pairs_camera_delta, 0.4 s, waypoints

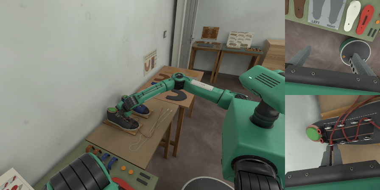R -179 144 1059, -53 47 71, 69 73 4, 5. L -94 316 344, 2 84 54, 40 -50 76, 110. Base. Camera 817, -2 -84 -54

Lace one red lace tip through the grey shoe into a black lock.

R: position x=-3 y=+15 z=-32 rotation rx=-3.6 ry=-1.0 rz=-7.6 grip=-5 | L: position x=+0 y=+0 z=+0 rotation rx=+0.0 ry=+0.0 rz=+0.1 | base forward=+0 left=+0 turn_left=+0.0
